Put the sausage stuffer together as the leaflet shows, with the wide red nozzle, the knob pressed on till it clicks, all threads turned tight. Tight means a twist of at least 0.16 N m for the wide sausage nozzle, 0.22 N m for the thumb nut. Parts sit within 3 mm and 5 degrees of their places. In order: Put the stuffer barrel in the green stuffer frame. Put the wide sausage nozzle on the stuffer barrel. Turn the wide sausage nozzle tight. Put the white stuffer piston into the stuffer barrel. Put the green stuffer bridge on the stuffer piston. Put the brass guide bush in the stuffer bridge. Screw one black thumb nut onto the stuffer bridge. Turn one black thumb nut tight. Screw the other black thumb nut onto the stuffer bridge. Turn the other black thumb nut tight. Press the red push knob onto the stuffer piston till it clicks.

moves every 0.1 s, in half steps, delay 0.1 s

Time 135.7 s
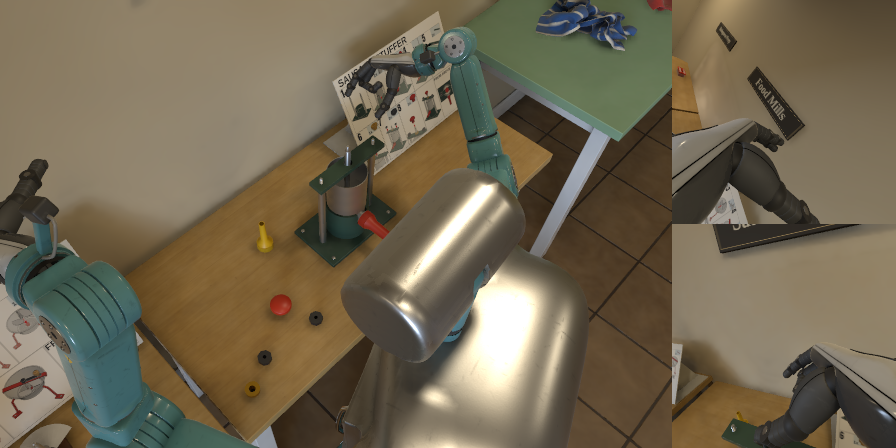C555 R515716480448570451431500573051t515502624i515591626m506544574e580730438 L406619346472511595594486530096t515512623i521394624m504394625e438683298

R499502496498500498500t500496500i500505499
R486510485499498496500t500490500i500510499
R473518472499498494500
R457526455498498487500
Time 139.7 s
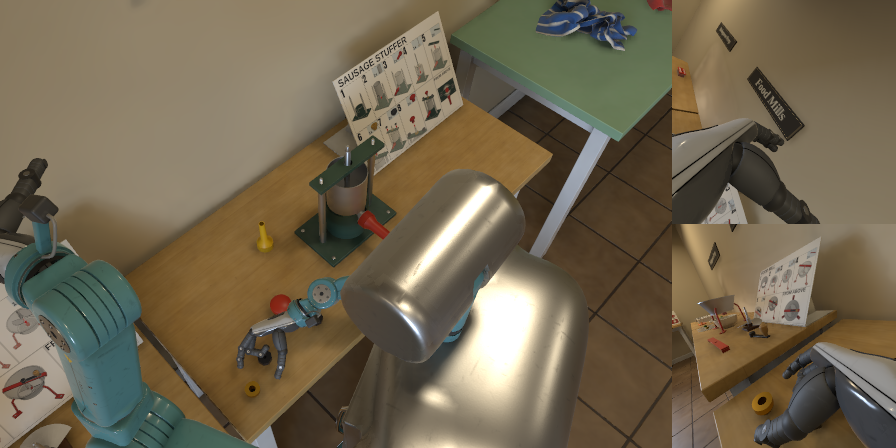C555 R456809366478558422404500527045t515505624i516585625m506544574e558759400 L406619346472511595594486530096t515512623i521394624m504394625e438683298

R487526469t500512500i500487500
R491520474t500512500i500488500
R494516477t500510500i500489500
R497510485t500509500i500496500e490498498
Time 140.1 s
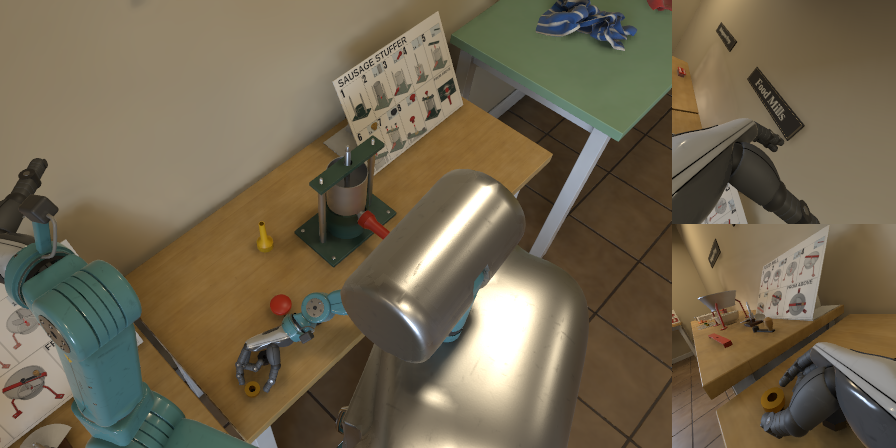C555 R454813360478558422404500527023t515519624i516569625m506544574e554760395 L406619346472511595594486530096t515512623i521394624m504394625e438683298

Rt500509500i500496500e495498507
Rt500499500
Rt500503499i500492499m500500499
Rt501509497i502487496m500500497
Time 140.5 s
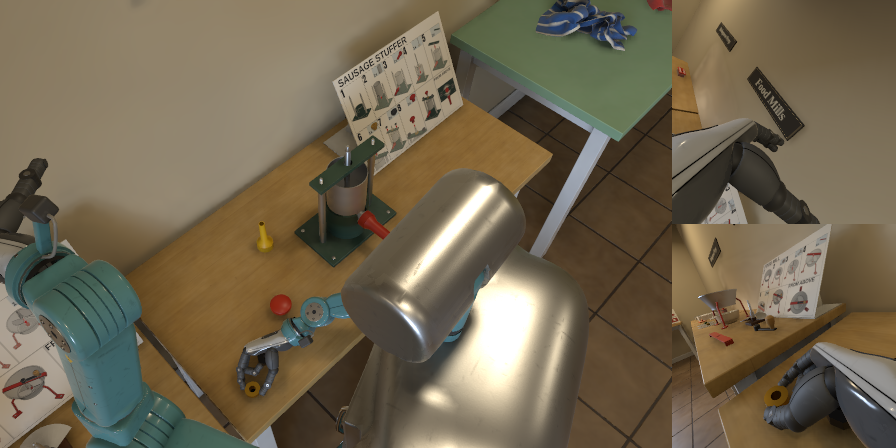C555 R454814359478558422404500527018t515522624i516566625m506544574e553759396 L406619346472511595594486530096t515512623i521394624m504394625e438683298

Rt501514496i502486495
Rm500500497
R500500500t501517496i501486496m500500497
Rm500500497
